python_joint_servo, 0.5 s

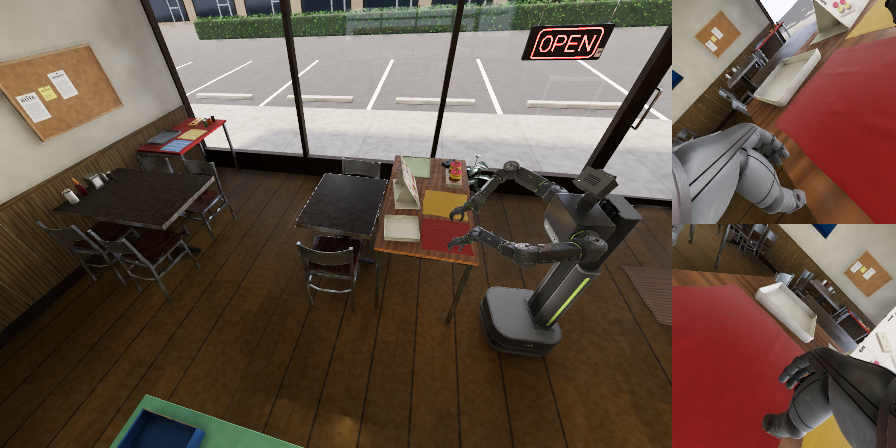R joints 100 59 -123 107 49 -45 71, 552 -279 68, 0 0 -100, 100 -2 0, 41, tips 13 13 104, 17 66 105, 4 66 105, -10 67 102, -23 68 92. L joints 91 19 -111 87 54 -50 71, 595 1 69, 0 0 -100, -96 29 0, 41, tips 13 -13 105, 18 -66 105, 3 -66 105, -10 -67 102, -23 -68 92. Torso joints 695. Base. Camera 1041 1305 1401, 17 -73 -67, -98 -17 -6
right.servo_j([1.749, 1.025, -2.154, 1.860, 0.860, -0.786, 1.236])
right.gripper.move(0.041)
right.move_thumb(0.013, 0.013, 0.104)
right.move_index(0.017, 0.066, 0.105)
right.move_middle(0.004, 0.066, 0.105)
right.move_ring(-0.010, 0.067, 0.102)
right.move_little(-0.023, 0.068, 0.092)
left.servo_j([1.586, 0.327, -1.940, 1.510, 0.950, -0.872, 1.233])
left.gripper.move(0.041)
left.move_thumb(0.013, -0.013, 0.105)
left.move_index(0.018, -0.066, 0.105)
left.move_middle(0.003, -0.066, 0.105)
left.move_ring(-0.010, -0.067, 0.102)
left.move_little(-0.023, -0.068, 0.092)
torso.move(0.695)
base.move(0.000, 0.000, 0.000)

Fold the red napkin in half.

right.servo_j([1.751, 1.024, -2.152, 1.869, 0.855, -0.795, 1.243])
right.move_thumb(0.013, 0.012, 0.104)
right.move_index(0.018, 0.066, 0.105)
right.move_middle(0.004, 0.067, 0.105)
right.move_ring(-0.010, 0.066, 0.102)
left.servo_j([1.587, 0.336, -1.940, 1.520, 0.945, -0.872, 1.236])
left.gripper.move(0.040)
left.move_thumb(0.013, -0.013, 0.104)
left.move_little(-0.023, -0.069, 0.092)
base.move(0.034, -0.092, 0.076)
